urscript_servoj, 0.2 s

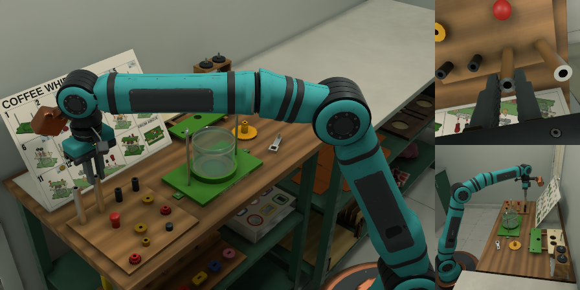R joints -53 22 69 0 89 42, 550 658 122, 0 0 -100, -21 98 0, 17. Base. Camera -349 951 847, 66 -48 -58, -58 -81 0
servoj([-0.9332, 0.3886, 1.1961, -0.0037, 1.5540, 0.7262])
rq_move(216)
set_base([0.000, 0.000, 0.0000])

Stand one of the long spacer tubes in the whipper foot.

servoj([-0.9326, 0.3899, 1.1863, -0.0028, 1.5624, 0.7256])
rq_move(234)
